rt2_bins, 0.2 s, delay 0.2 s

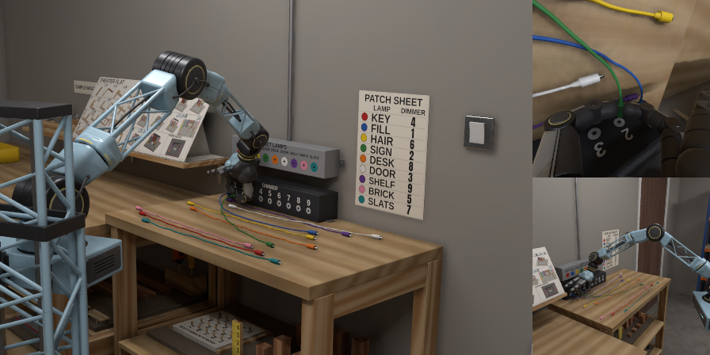R 966 -61 33, 36 39 -85, 37 77 52, 4, tips 0 -16 158, 30 123 159, 0 11 160, -30 126 156. Base. Camera -1297 -1089 573, 91 37 -19, 38 -93 1

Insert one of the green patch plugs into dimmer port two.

0 133 126 128 128 128 128 255 128 128 128 128 128 128 128 128 128 128 128 128 128 128 128
